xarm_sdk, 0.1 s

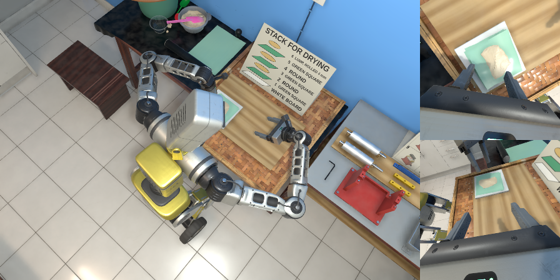R 430 -135 172, -9 82 -56, 99 11 0, 90. L 391 143 120, 23 -21 -95, -57 -82 5, 66. Base. Camera -215 -386 1471, 29 26 -92, 73 -68 4
right.set_servo_cartesian([429.8, -134.8, 172.3, -179.8, -56.0, 96.3])
right.set_gripper_position(694)
left.set_servo_cartesian([390.9, 142.6, 120.2, 177.2, -17.9, -34.3])
left.set_gripper_position(512)
base.move(0.0, 0.0, 0.0)

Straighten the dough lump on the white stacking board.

right.set_servo_cartesian([429.7, -134.8, 172.2, -179.9, -55.9, 96.3])
left.set_servo_cartesian([381.5, 160.7, 131.5, 177.2, -26.7, -44.8])
left.set_gripper_position(685)
base.move(-0.1, 0.0, 0.0)
